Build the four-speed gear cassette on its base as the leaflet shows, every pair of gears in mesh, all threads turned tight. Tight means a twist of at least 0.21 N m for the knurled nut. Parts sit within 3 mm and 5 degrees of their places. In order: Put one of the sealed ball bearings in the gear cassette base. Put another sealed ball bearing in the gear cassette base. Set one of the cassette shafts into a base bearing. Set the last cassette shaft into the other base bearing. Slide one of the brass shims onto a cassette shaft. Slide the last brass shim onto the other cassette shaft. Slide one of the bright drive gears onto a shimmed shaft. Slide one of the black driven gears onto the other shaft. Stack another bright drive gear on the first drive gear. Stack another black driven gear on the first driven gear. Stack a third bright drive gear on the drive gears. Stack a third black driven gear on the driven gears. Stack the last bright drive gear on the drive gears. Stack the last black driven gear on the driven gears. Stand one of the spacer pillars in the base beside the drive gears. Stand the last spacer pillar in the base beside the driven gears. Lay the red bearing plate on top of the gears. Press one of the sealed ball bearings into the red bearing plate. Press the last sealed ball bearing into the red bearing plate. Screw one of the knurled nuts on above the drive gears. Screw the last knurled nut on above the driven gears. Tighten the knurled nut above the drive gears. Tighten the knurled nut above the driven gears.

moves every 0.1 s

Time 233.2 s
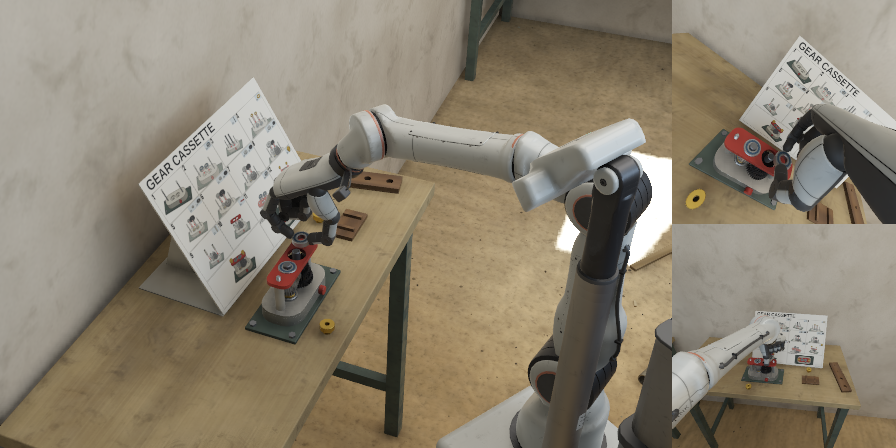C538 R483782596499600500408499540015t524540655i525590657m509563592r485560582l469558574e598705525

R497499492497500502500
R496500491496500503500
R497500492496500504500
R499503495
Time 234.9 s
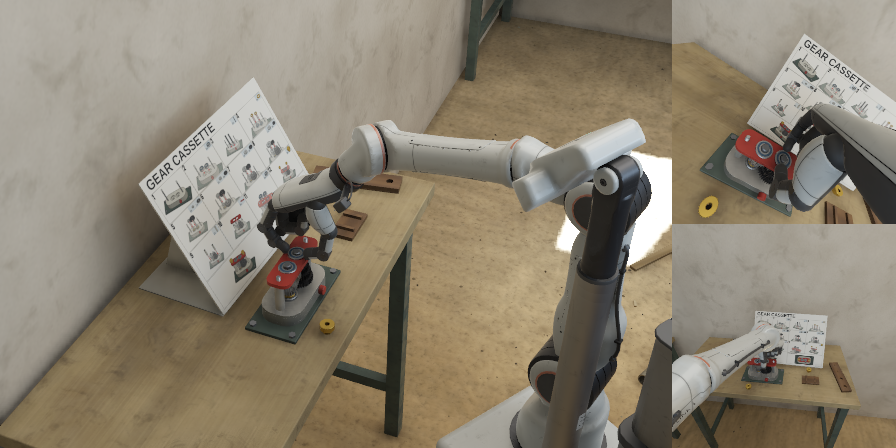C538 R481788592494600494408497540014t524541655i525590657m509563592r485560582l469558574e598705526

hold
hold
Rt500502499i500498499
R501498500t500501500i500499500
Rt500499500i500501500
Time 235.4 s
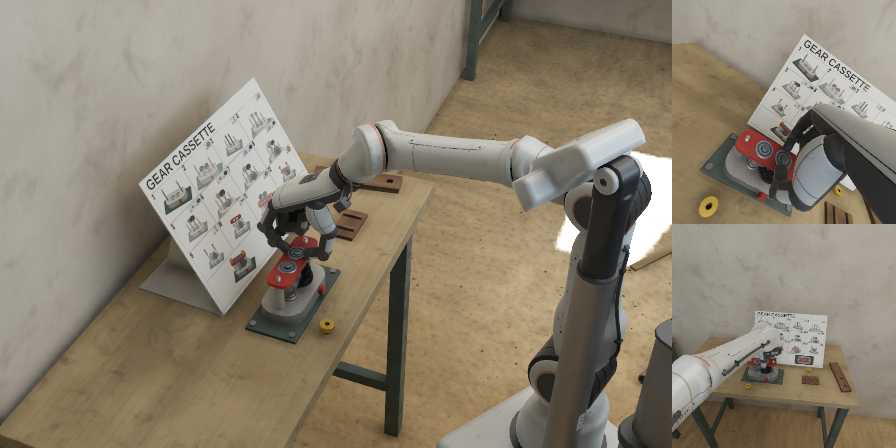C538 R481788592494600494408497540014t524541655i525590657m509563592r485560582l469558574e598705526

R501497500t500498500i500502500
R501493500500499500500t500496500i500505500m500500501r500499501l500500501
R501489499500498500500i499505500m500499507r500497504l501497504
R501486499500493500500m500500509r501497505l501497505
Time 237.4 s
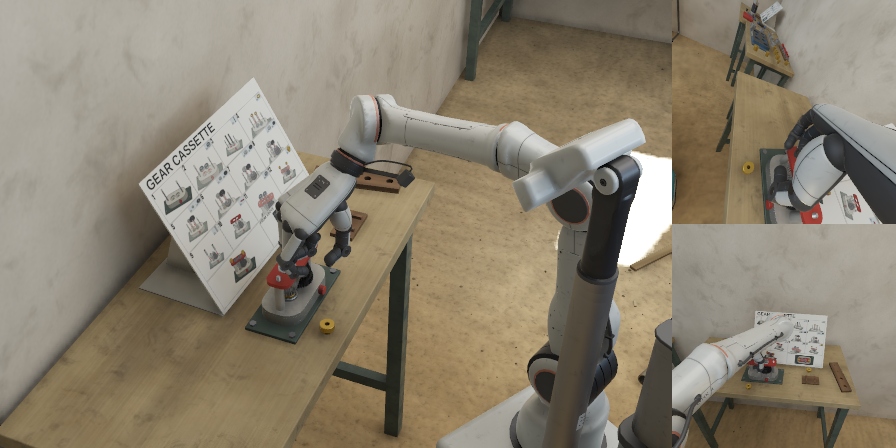C538 R491782573498600496421496439020t524538655i524596656m509562605r486557594l470555584e592706531

R507512490500482500500
R506514491500482499500
R505514491501482499500
R505515492501482499500
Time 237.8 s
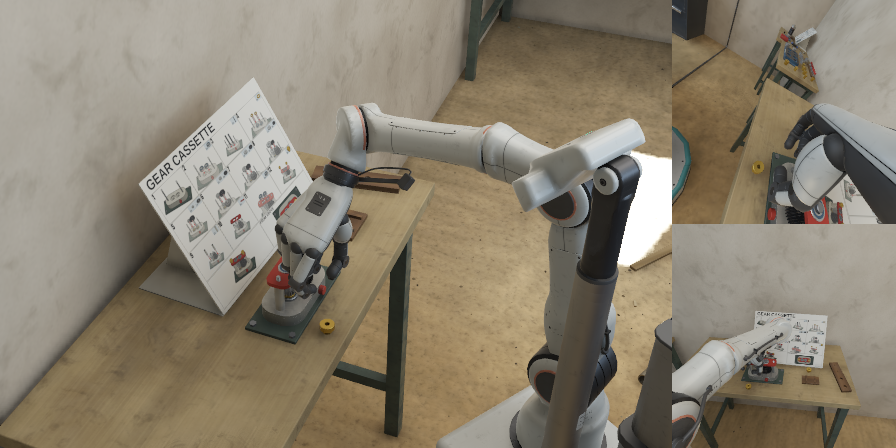C538 R493788569499600497441497420020t524538655i524596656m509562605r486557594l470555584e588706534

R505515493500481499500
R504516495500481500500
R503517495501482500500
R503517496501482499500
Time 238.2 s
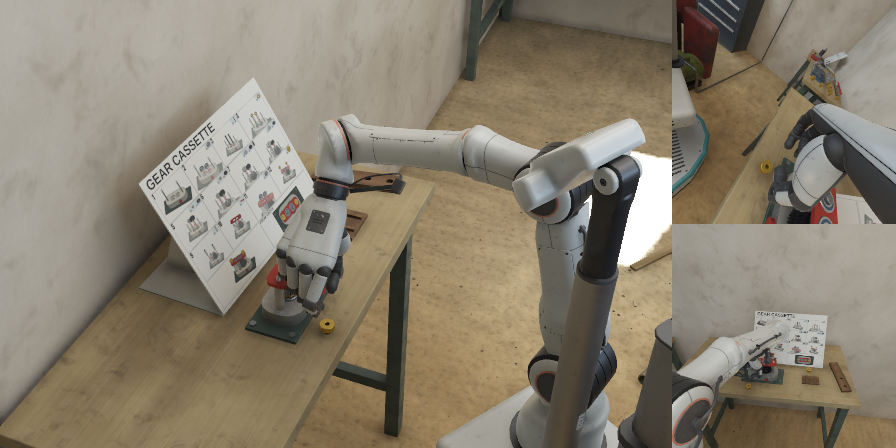C538 R494794567499600498463497407020t524538655i524596656m509562605r486557594l470555584e582708538

R502517498501482499500
R501520499500485500500
R501523499500490500500
R501520500500495500500
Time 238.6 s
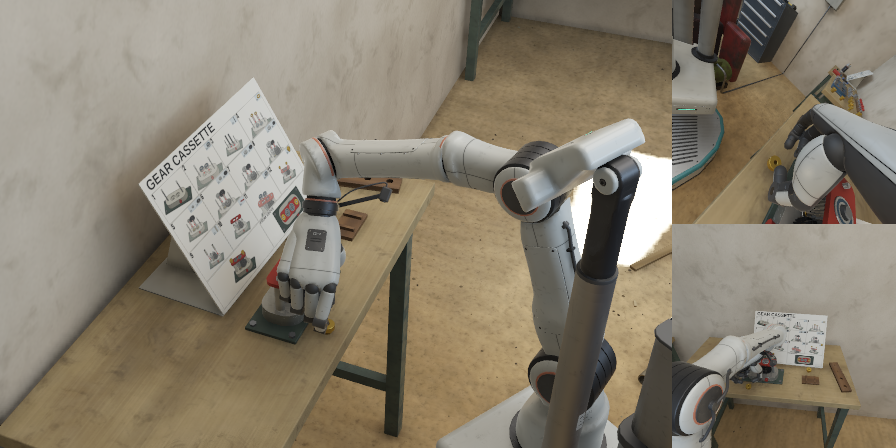C538 R495804566500600498485498401020t524538655i524596656m509562605r486557594l470555584e575710542

R501515500
R502507500
hold
R501499500
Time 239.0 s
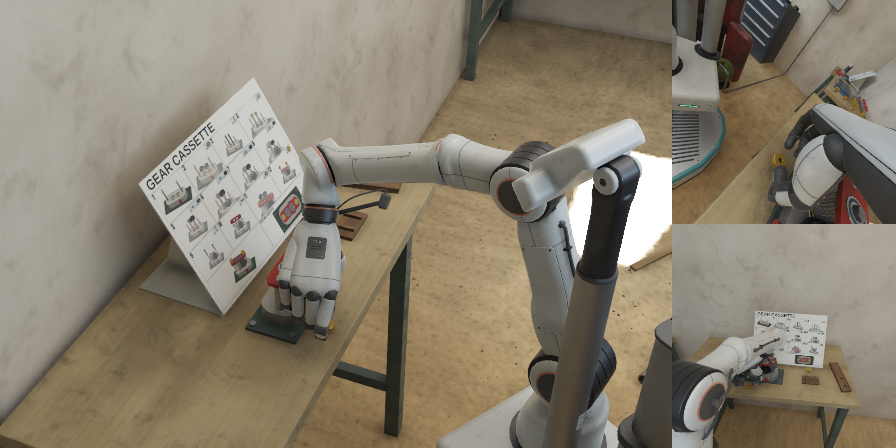C538 R495807566500600498486498401020t524538655i524596656m509562605r486557594l470555584e574711543

hold
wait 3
R502503500t500501500i500499500
R502507500t500504499i501497499m500500497r500500498l500500498
R502509500t500501500i500499500m499500500r499500500l501500500
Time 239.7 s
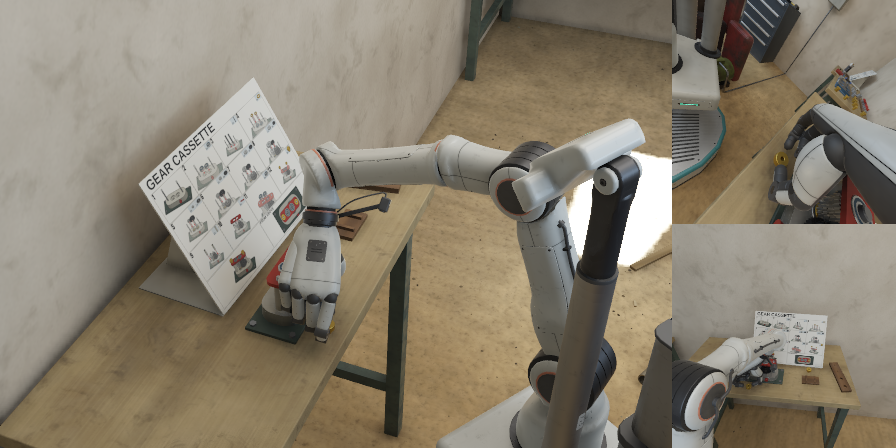C538 R495809566500600498486498401018t524539654i524595656m509562605r486557593l470555584e574711543

R502509500m500500501r500500501l500500501
R501505500
hold
hold
hold
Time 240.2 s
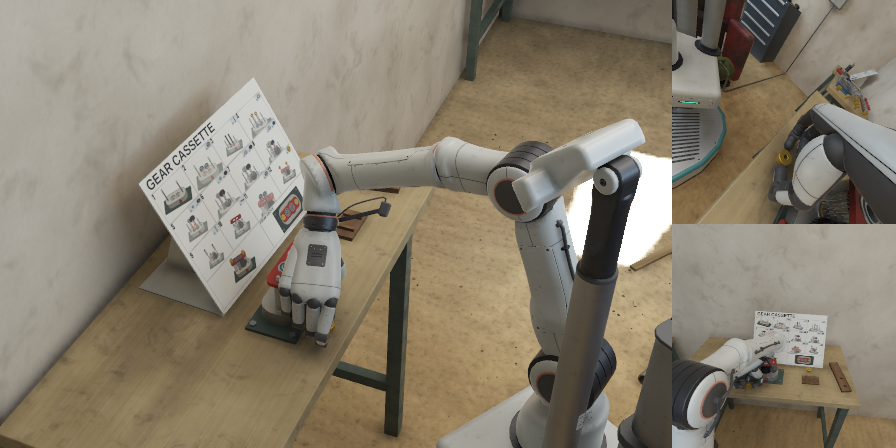C538 R495812566500600498486498401018t524539655i524595656m509562605r486557594l469555585e573711544

R501500500t500502500i500498500
Rt500505500i500495500
hold
Ri501495500
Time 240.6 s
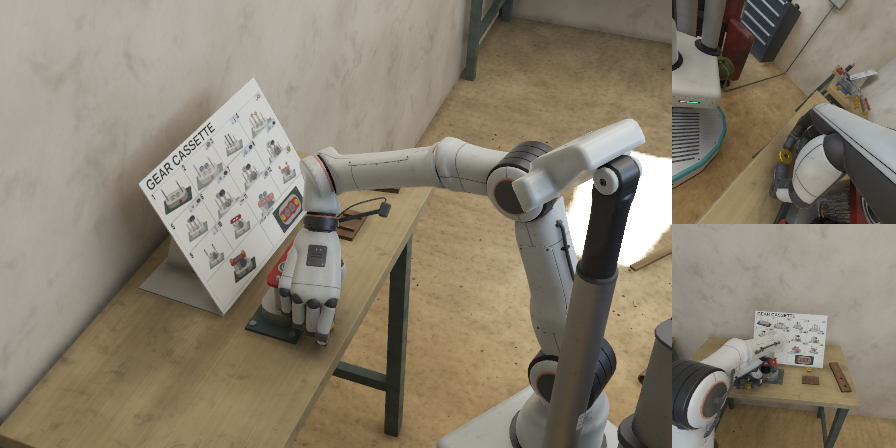C538 R495812566500600498486498401013t524543655i524591656m509562605r486557594l469555585e573711544

Ri501495500
Rt500497500i500499500
Rt500501498i500497498m500500498r500500498l501500499
Rt501507497i501494497m500499495r500500496l501501496
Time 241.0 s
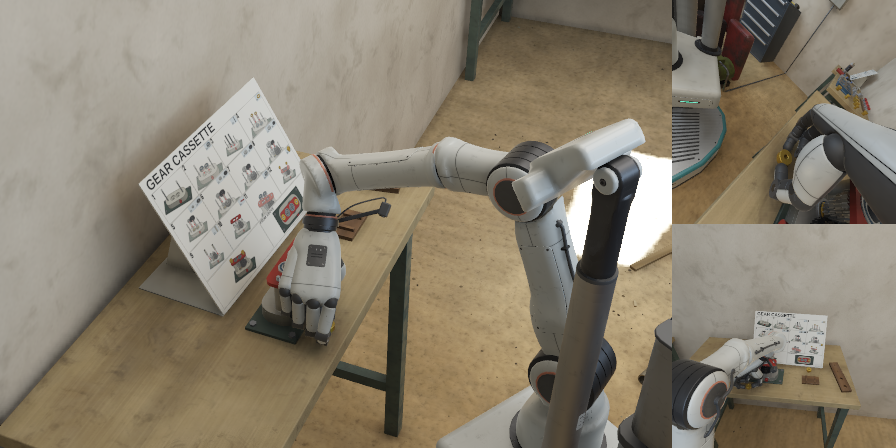C538 R495812566500600498486498401011t524542654i525588656m509562604r486557593l470556584e573711544

R501498500t501510496i502491495r500500496
R501496500m500500495r500500496l501501496
R502491500t501510497i502490496m500500495r500500496l501501497
R502486500i501490497m500500496r500500496l501501497
